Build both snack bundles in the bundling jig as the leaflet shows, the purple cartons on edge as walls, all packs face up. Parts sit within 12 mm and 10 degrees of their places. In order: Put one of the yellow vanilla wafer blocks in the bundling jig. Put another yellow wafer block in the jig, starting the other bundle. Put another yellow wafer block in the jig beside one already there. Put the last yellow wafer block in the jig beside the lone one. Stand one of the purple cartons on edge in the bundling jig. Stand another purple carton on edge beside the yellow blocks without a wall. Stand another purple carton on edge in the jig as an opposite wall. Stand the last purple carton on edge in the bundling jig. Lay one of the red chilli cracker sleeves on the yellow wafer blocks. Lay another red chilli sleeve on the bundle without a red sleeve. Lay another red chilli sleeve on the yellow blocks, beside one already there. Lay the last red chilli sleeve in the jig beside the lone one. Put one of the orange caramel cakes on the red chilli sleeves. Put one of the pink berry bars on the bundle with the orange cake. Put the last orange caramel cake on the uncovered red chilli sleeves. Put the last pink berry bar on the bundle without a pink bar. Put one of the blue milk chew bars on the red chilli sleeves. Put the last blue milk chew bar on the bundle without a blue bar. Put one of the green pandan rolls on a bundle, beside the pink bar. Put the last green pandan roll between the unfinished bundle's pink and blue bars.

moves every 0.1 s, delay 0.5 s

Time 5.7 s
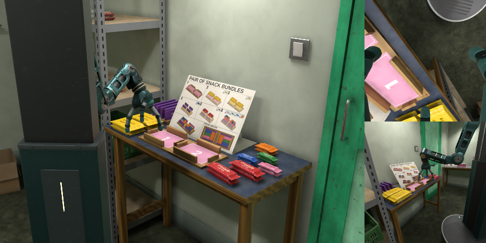C520 R462653656500600500406500534145t500419652i570540652m430540652e423609601

B571500501
B567500501
B562500500
B556500500
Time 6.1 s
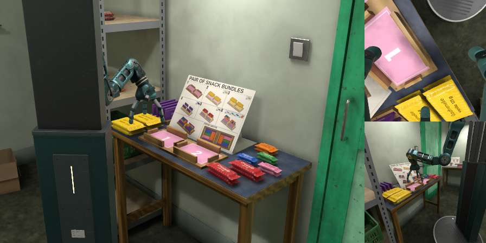C520 R462654684500600500406500534145t500419652i570540652m430540652e424609629

B549500500
B540500500
B531500500
B520500500
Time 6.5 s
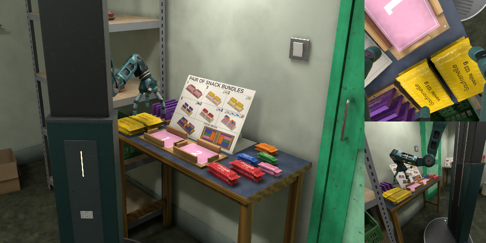C520 R462654709500600500406500534145t500419652i570540652m430540652e424609651

B509500500
hold
hold
R497501501
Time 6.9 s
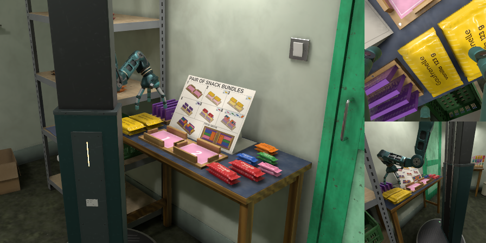C520 R463654730500600500406500534145t500419652i570540652m430540652e424609675

R494506507
R490516514
R487525516
R487525513
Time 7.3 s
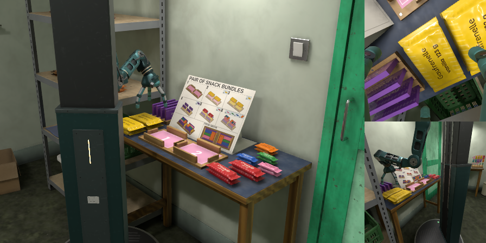C520 R463653732500600500406500534145t500419652i570540652m430540652e424609677

R490519509
R494510505
R498504502
hold
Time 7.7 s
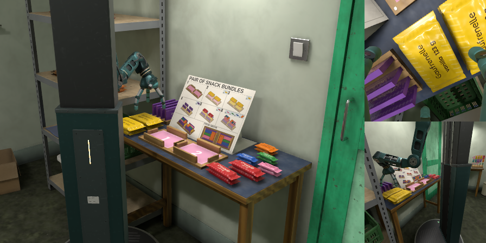C520 R460658735500600500406500534145t500419652i570540652m430540652e424609678

hold
R502497497500499500500t500498500i502501500m498501500
R505496495500497500500t500497500i503502500m497502500
R508499495
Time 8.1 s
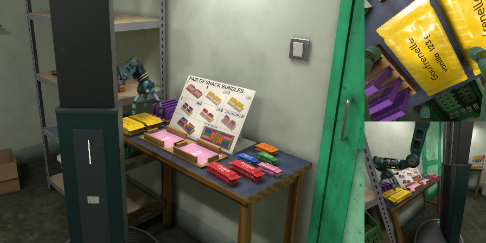C520 R456665739500600500406500534145t500419652i570540652m430540652e423608681

R509503497500498500500
R506503499
hold
hold
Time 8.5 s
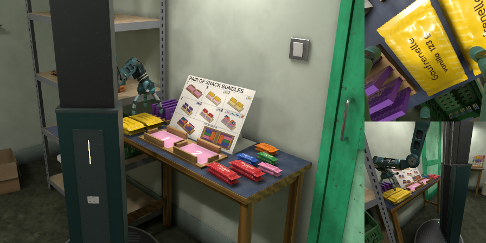C520 R457664738500600500405500532148t500417652i572541652m428541652e423608680

hold
hold
hold
R500500501
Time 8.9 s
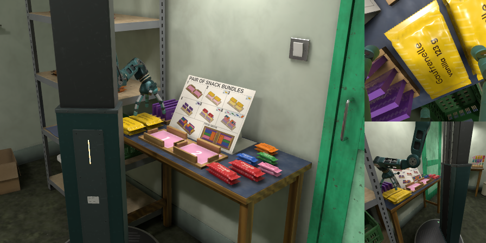C520 R459665737500600500405500530148t500415652i573542652m427542652e424609679

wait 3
R500510501
R500521501500499500500
R500526501
R500523500
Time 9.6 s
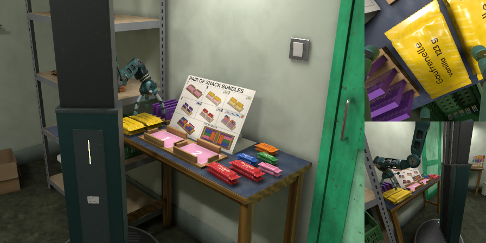C520 R459665737500600500405500530148t500415652i573542652m427542652e424609679

R500514500
hold
R500501500
hold
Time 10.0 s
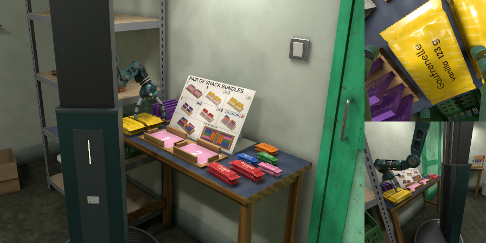C520 R459672738500600500404500529148t500415652i573542652m427542652e424608680

Rt500504500i497498500m503498500
Rt500510500i492495500m507496500
Rt500513500i489494500m510494500
Rt500511500i489494500m510494500
Rt500507500i489493500m510494500
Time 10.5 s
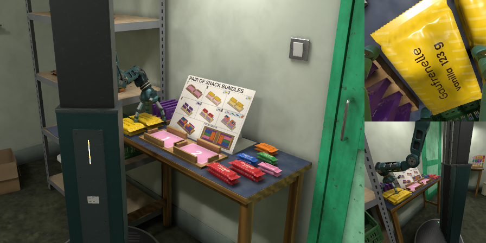C520 R459675738500600500404500529148t500415652i574543652m427542652e424608680

Rt500505500i488493501m510494500
Rt500504500i488493501m510494500
R500500500t500506500i489494501m509495500
Rt500507500i495497500m504498500
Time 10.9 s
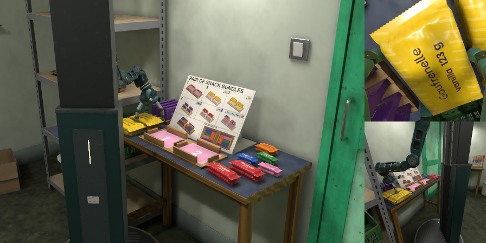C520 R459675738500600500404500529129t500429652i565537652m437536653e424608680

Rt500508500i499500500m504498500
Rt500501500i498499500m502499500
Rt500501501i490494501m509495500
Rt500506500i483490500m515491499
